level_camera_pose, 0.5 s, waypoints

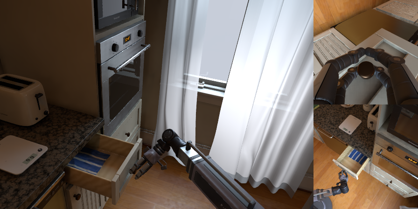R -34 880 798, -66 62 -42, -23 -70 -68, 0, tips 18 -7 146, 18 6 146, -18 9 147, -18 -9 147. Camera 1649, 4 52 86, 100 -8 0
R492720449434562458477430432000t500500500i500500500m500500500r500500500

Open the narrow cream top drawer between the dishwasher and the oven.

R511720443434562458478430432000t500503499i500496498m500493497r500504498
